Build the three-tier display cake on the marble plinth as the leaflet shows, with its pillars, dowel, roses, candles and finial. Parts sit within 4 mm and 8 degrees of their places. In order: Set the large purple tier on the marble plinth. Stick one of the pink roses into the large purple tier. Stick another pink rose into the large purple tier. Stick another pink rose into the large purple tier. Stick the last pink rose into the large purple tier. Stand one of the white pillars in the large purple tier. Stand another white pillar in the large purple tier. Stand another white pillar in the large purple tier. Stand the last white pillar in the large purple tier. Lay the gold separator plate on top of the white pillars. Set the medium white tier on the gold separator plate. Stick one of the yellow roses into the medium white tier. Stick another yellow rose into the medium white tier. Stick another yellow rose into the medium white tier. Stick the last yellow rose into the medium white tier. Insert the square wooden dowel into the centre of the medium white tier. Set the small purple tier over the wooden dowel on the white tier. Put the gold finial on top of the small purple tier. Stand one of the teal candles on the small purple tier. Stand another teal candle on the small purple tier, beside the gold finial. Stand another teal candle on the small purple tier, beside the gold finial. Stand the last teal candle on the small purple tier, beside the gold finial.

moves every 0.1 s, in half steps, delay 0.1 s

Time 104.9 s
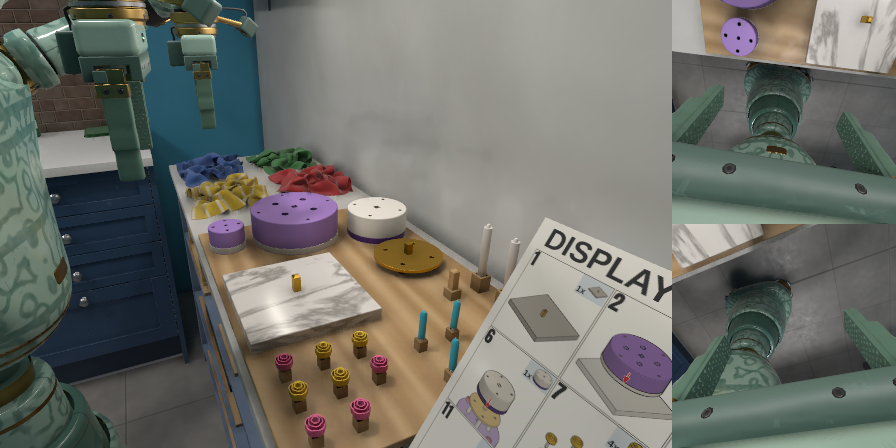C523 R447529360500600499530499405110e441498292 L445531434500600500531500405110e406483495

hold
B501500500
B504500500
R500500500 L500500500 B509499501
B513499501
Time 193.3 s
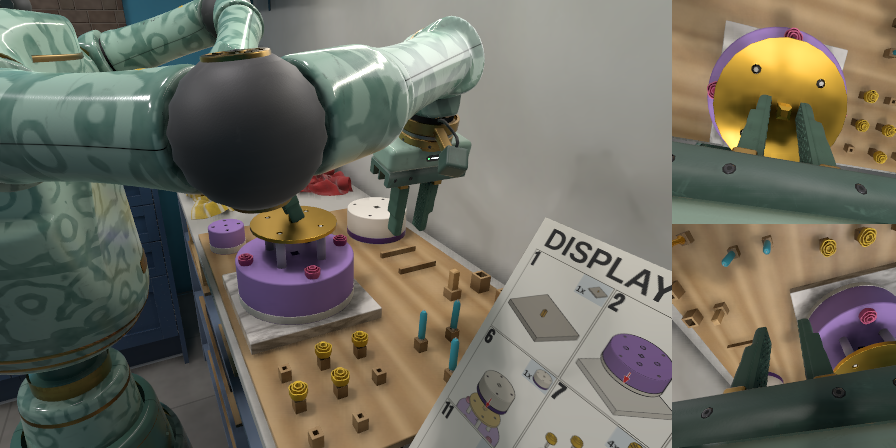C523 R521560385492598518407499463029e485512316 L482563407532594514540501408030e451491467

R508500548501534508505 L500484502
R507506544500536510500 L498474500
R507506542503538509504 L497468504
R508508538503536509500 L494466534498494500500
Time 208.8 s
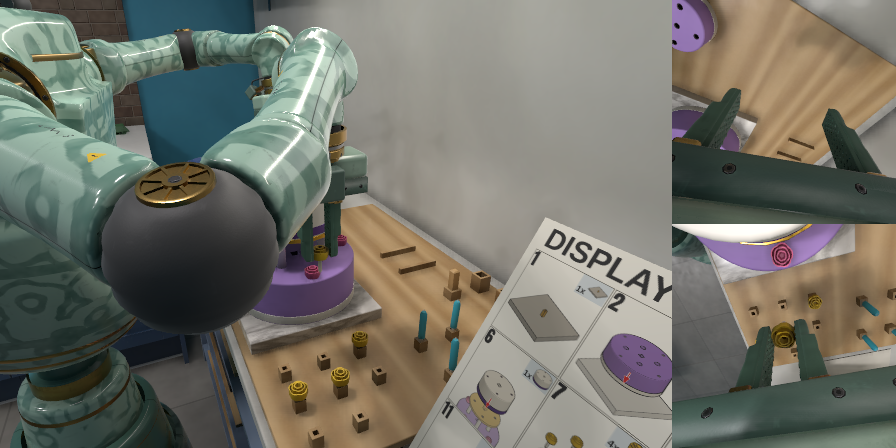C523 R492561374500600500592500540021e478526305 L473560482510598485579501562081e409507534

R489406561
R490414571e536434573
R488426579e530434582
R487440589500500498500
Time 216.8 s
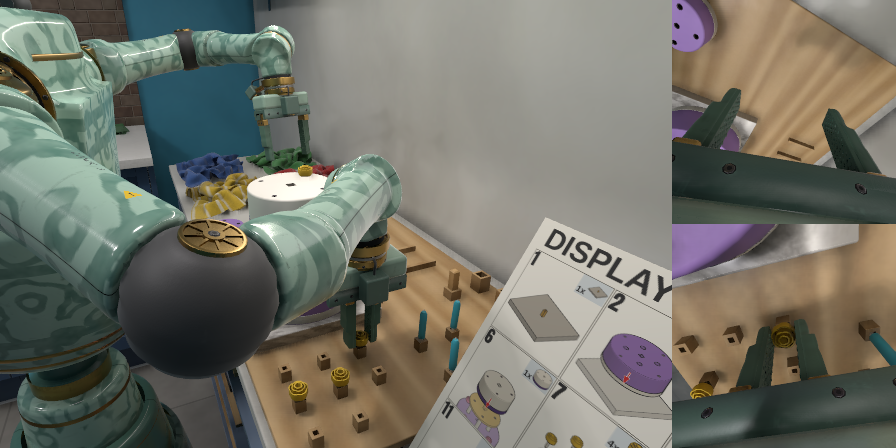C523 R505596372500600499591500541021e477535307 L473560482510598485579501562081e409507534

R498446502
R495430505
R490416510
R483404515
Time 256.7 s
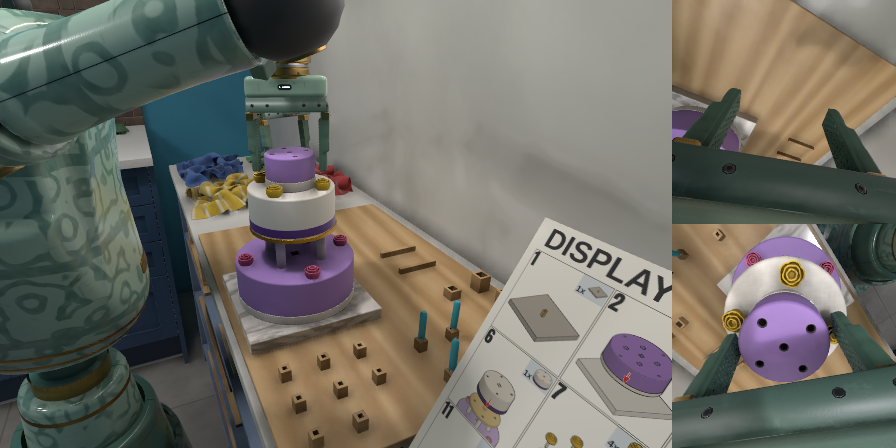C523 R481545406500599490400500503087e488491340 L473560482510598485579501562081e409508535

R502452498
R528450489500498500500
R559456478500494500492
R583472468500486500500
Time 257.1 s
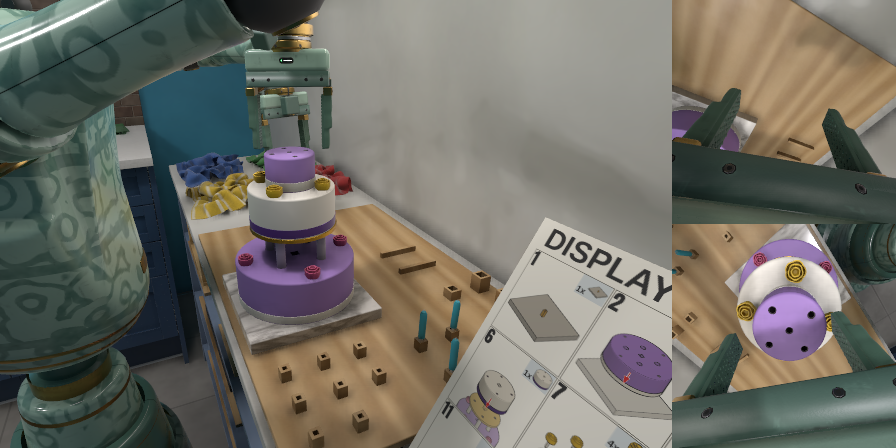C523 R484536405500599490400500502087e486486339 L473560482510598484579501562081e409508534

R596492464500480498483
R600510462500478498500
R602520463500474498492
R600530464498472498500
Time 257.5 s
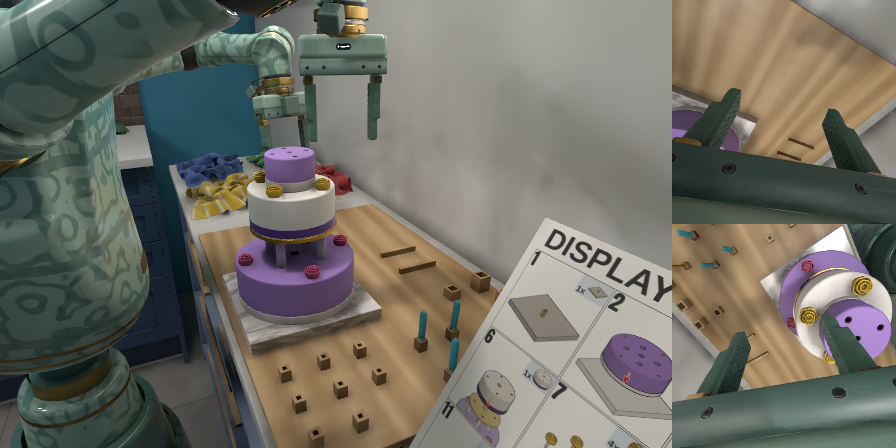C523 R503534398500600490401499489070e484484334 L473560482510598485579501562081e409508535

R596540464498470498492
R593546465500470498500
R591550465500470498491
R587556466498470498500
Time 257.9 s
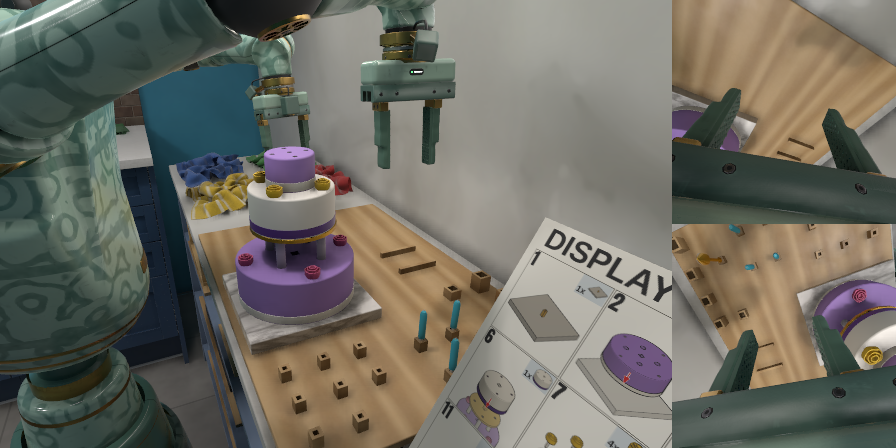C523 R524541391502600491405499468054e486488334 L473560482510598485579501562081e409508535

R587562468498472498500
R584568472500472498500
R578572473500474498500
R570574473498478498500
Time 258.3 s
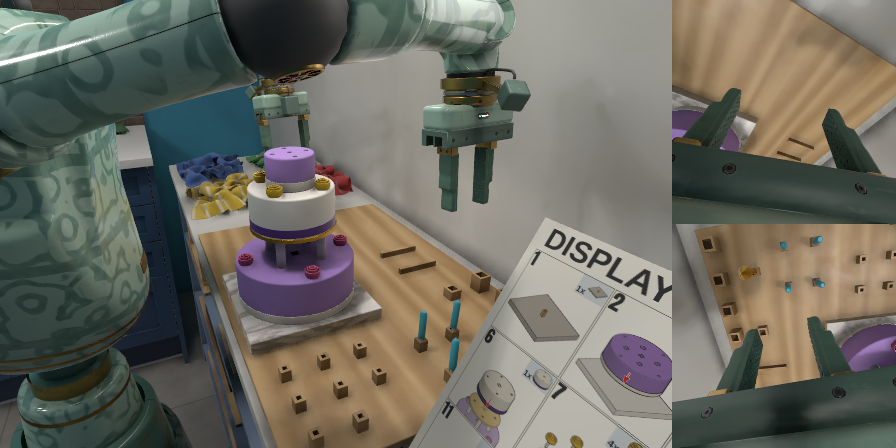C523 R542554384504600491414499449045e489496338 L473560482510598485579501562081e409508535

R561572478498484498500
R545564485501488496500
R532554489
R521538494500498498500
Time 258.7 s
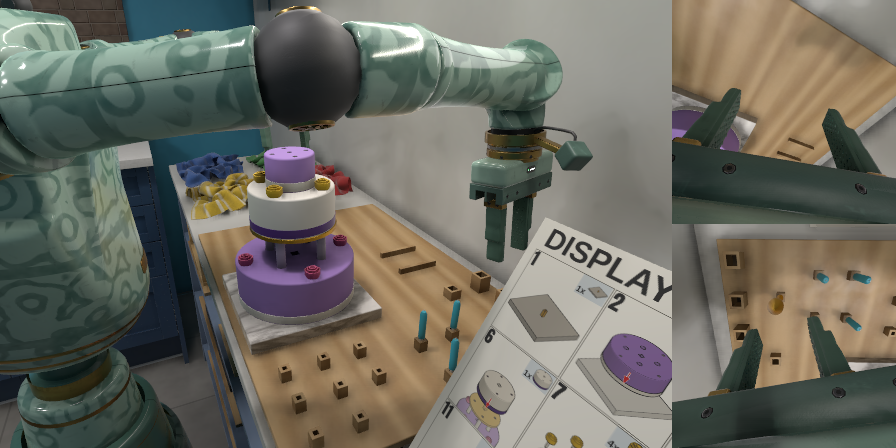C523 R555570379505600492421499438045e492507345 L473560482510598485579501562081e409508534

R511524496
R504510501
hold
hold
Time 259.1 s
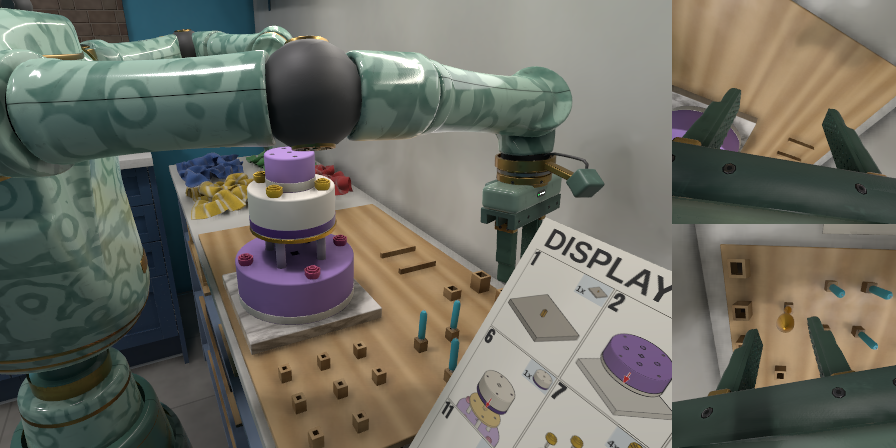C523 R558575378505600492422499438045e492511348 L473560482510598485579501562081e409508534

hold
R498518498
R498536498498498500500
R498544500
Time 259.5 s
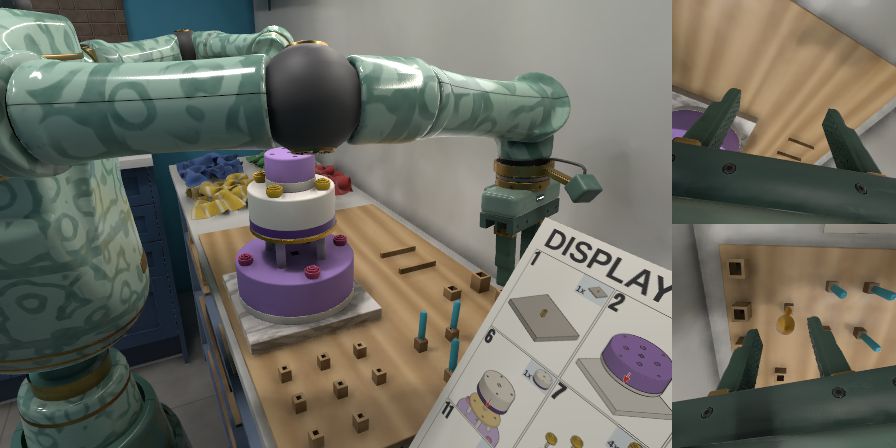C523 R558578378506599492422499438045e492512348 L473560482510598485579501562081e409508534

R500542500
R500528500
R498514500
R498504500
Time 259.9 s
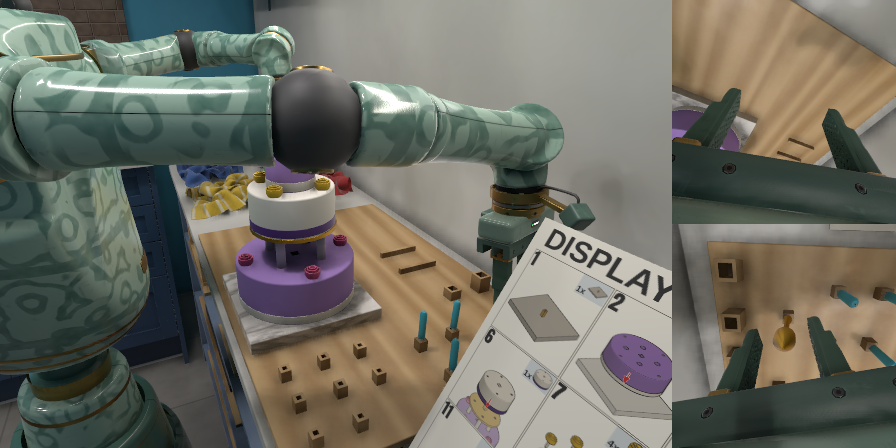C523 R558586378506599491422499437045e492517349 L473560482510598485579501562081e409508535

hold
hold
R500498500500500500460
R500498500500500500460
R498498500500500500460
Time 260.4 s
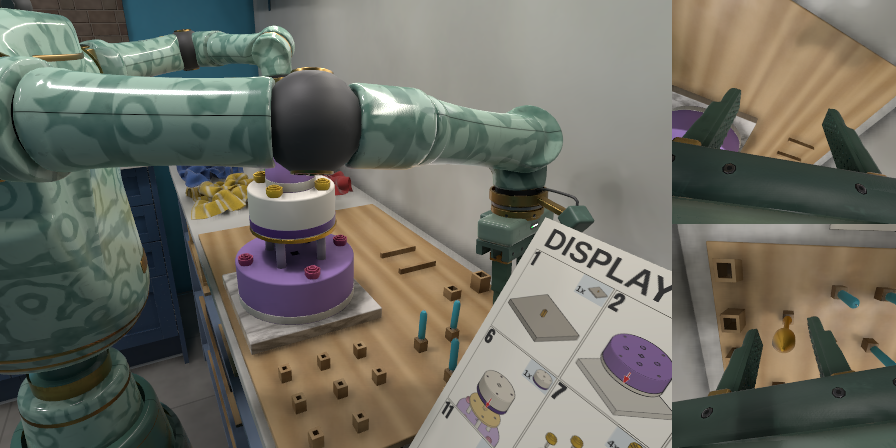C523 R558586378506599491422499437044e492517349 L473560482510598485579501562081e409508535

R498500500500500500481
R500498500
R500490500
R498478500
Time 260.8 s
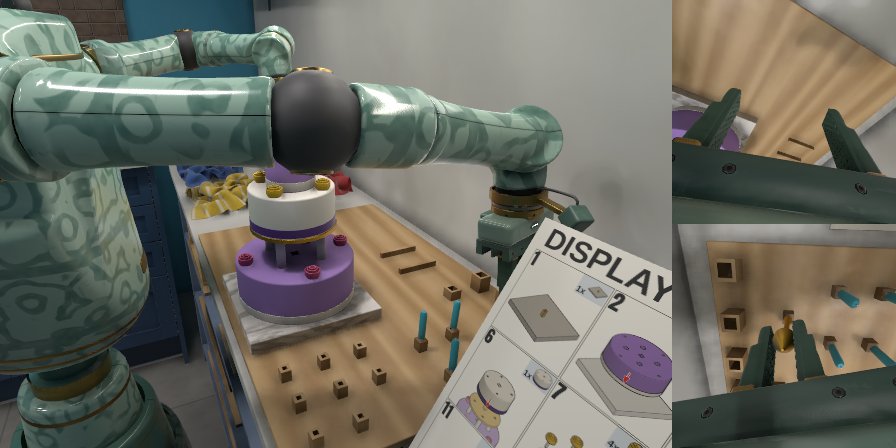C523 R558586378506599491422499437018e492517349 L473560482510598485579501562081e409508535

R498462500
R494448501
R474442508
R451440516
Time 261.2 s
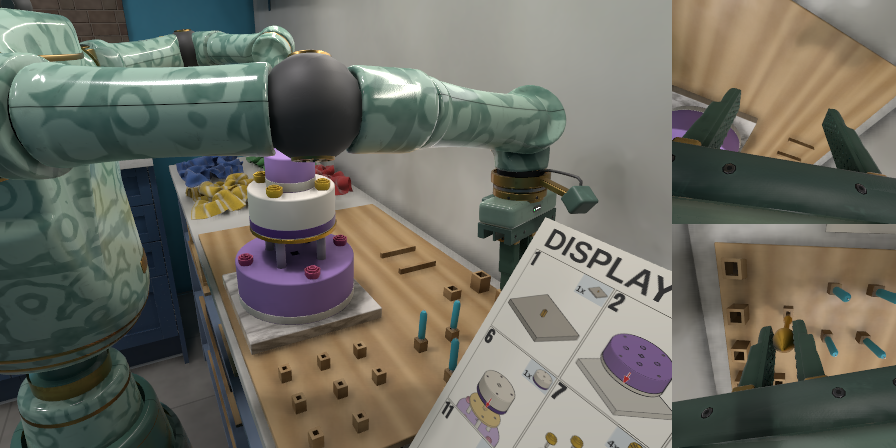C523 R558579378506599491422499437018e492512348 L473560482510598485579501562081e409508534

R437436522
R431428525
R427424526500500500500
R427424526e485456471
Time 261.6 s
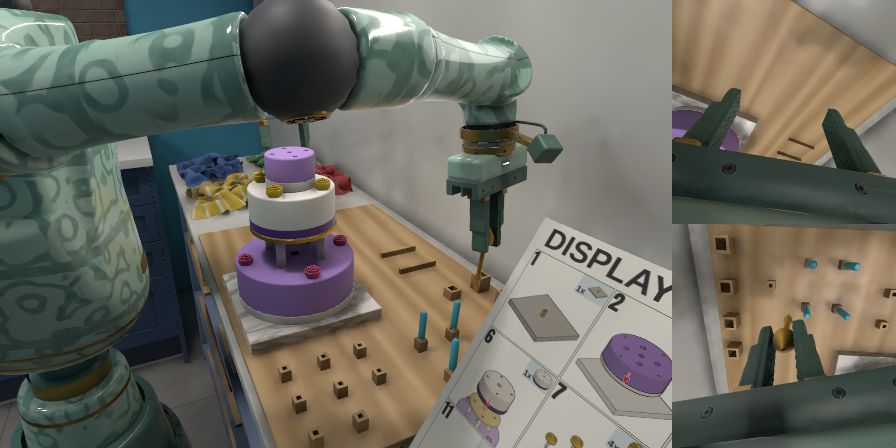C523 R546565382507599491422500437018e490501338 L473560482510598484579501562081e409508535

R427422526500502500500
R428424526500502500500
R428426526
R426424528498500500500
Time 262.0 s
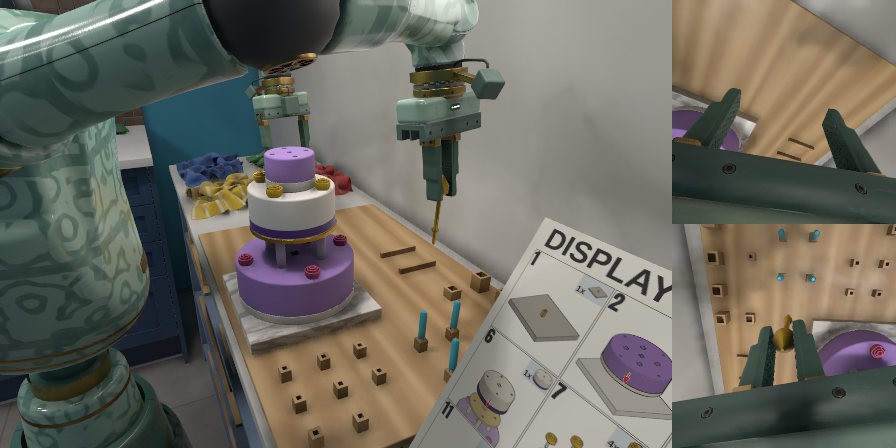C523 R531548388509599491422501437018e487492332 L473560482510598484579501562081e409508535

R424426527
R422430529500500500500
R422432529500500498500
R422432529
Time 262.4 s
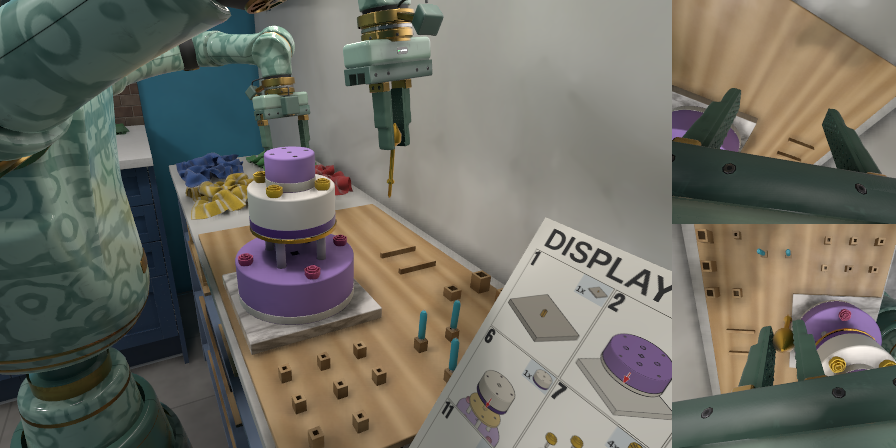C523 R515533394510599490422502437018e483482332 L473560482510598484579501562081e409508534

R418436530
R415442532498500500500
R415454532
R420468531500500500500
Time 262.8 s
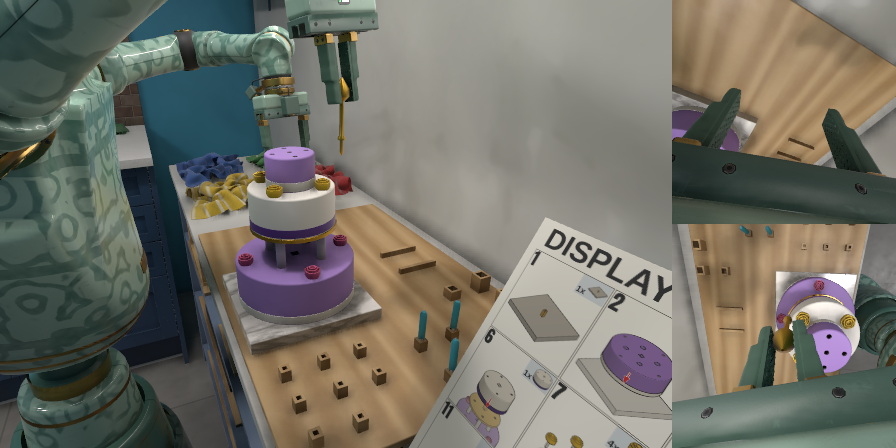C523 R498519400512599490422503437018e478473335 L473560482510598485579501562081e409508534

R431488525
R446504517
R465512512
R481512507
